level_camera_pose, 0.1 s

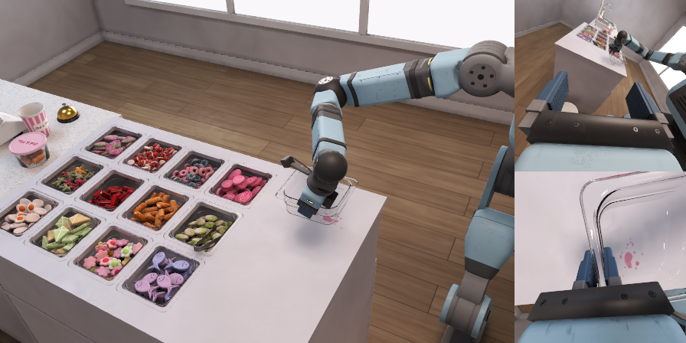R 58 885 919, -30 93 21, 48 -4 87, 15. L 599 694 445, -89 7 45, 42 -25 87, 94. Camera 966, -5 63 77, 100 8 0
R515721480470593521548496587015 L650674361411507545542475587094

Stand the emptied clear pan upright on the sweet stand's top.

R514726480474593527550489586000
